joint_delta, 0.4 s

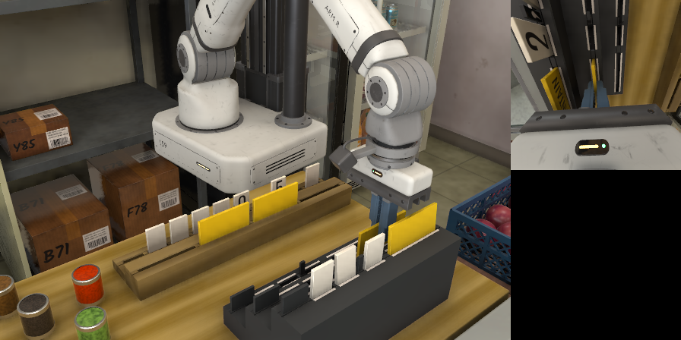R joints -76 40 81 0 58 82, 217 604 98, 0 0 -100, -11 -99 -1, 4. Torso joints 490. Base. Camera 787 950 558, -59 -64 -49, -73 68 -1

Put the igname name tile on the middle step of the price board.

R500500500500500500513
